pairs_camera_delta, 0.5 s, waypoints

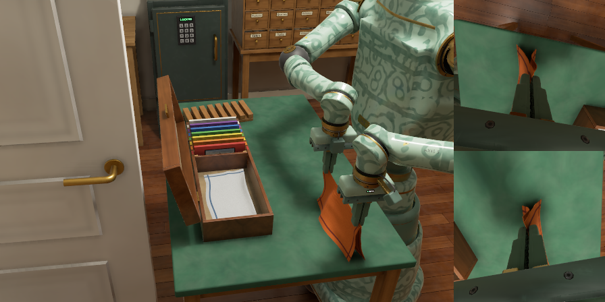R 278 47 1229, -1 84 54, 99 -7 12, 2. L 309 163 1054, -1 83 56, -99 7 -12, 2. Base. Camera 1657, 0 -83 -55

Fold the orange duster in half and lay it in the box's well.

R: position x=-54 y=-91 z=-17 rotation rx=+0.0 ry=-2.5 rz=+2.9 grip=-2 | L: position x=-51 y=-90 z=-17 rotation rx=-0.5 ry=-2.4 rz=+2.8 grip=-2 | base forward=+0 left=+0 turn_left=+0.0
